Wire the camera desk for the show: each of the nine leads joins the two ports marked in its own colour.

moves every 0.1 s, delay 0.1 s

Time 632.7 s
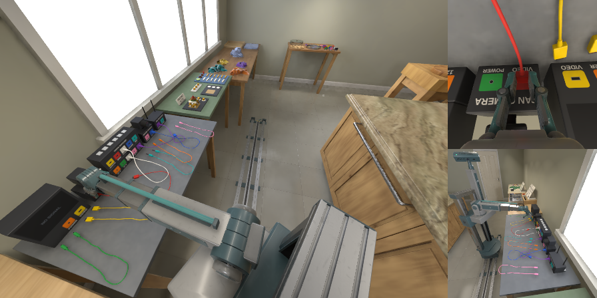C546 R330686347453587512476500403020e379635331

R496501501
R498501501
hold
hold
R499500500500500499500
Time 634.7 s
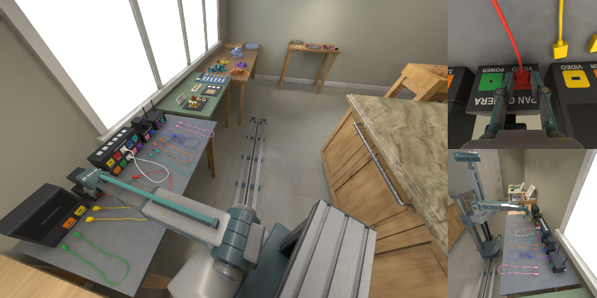C546 R330686347452587512476500403028e381635331

R508485495500500501500
R513478484
R514477470500501500500
R512483455500503500500
R507490445500504500500
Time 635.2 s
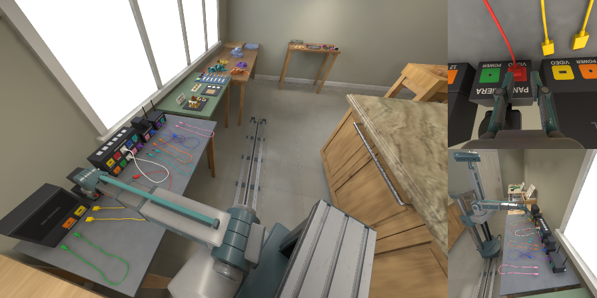C546 R335679339452587513475500403028e386629323

R503498439500505500500
R501502436500505500500
R500504435500506500500
R500505436500506500500
R499506438500505500500
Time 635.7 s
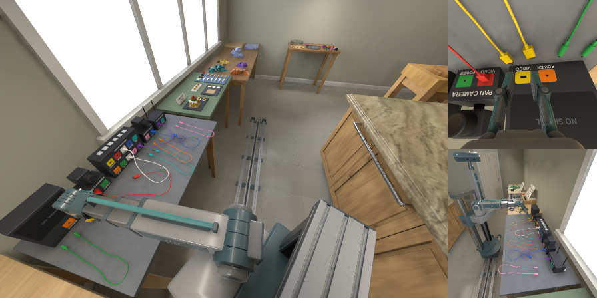C546 R336679313453586517467500406028e387629300

R498507442500504499500
R497509454
R497510468499502500500
R498508483
R499505492
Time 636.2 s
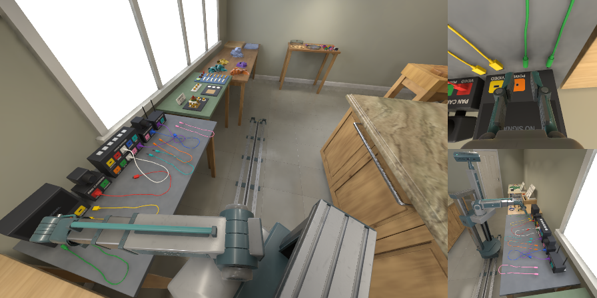C546 R335682296454587519463500407028e386632284

R499502497500500500500
hold
hold
R500501501
R496508502
R492516504
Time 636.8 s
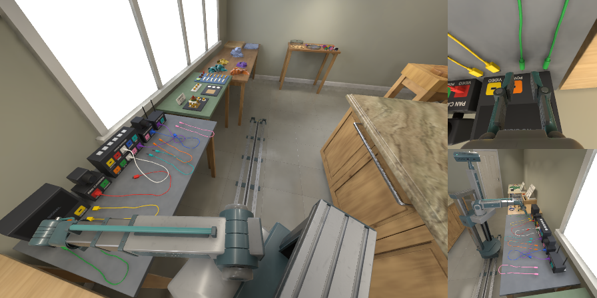C546 R335683295454587519463500407028e386632284

R486524506
R484528507
R486526506
R489521504
R494513503
